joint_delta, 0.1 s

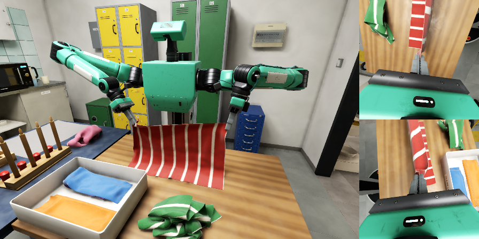R joints 124 47 -126 134 -80 29 -15, 433 -69 206, 13 62 -78, 99 -1 16, 3. L joints 128 84 -115 129 102 -81 -48, 434 356 232, 17 -21 -96, -98 4 -18, 2. Torso joints 594. Base. Camera 1081 338 516, -89 -25 -38, -27 96 0

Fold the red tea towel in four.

R473507500519448497540503 L488520491519490501501498 B500500500
